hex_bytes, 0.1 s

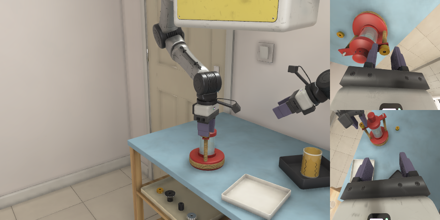R 380 360 1004, -70 58 42, 51 0 86, 66. L 134 442 1030, 0 100 0, -53 0 -85, 35. Base. Camera 598, -1 33 94, 100 3 0

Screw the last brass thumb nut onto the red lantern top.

8008008008008008004B77FE7FF78A8008008009FD800800800
